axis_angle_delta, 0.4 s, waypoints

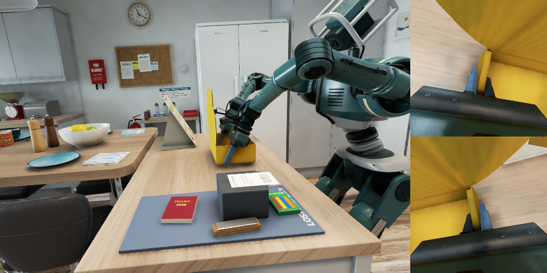R 549 -181 33, 49 0 -87, 2 -100 1, 9. L 542 49 33, 48 1 -88, 2 -100 0, 9. Base. Camera 663 895 328, -5 -97 -23, -100 7 -6

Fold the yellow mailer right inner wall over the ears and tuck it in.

right position: -0.9 2.3 -1.0; rotation: 0.00 0.02 -1.00 0.7; gripper: 0.0
left position: -0.5 2.1 -0.9; rotation: 0.01 -0.02 -1.00 1.2; gripper: 0.0
base: 0.0 0.0 0.0
